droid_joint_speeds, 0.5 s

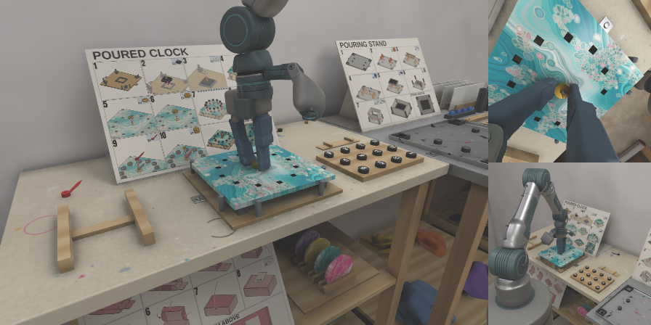R joints -4 45 98 0 44 -86, 575 35 38, -12 -1 -99, -99 2 12, 24. Torso joints 212. Base. Camera 253 497 280, 57 -72 -39, -79 -62 -2

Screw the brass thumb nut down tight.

[0.05, -0.04, 0.08, 0.31, -0.18, 1.80, 1.00, 0.000, 0.000, 0.000, 0.000]
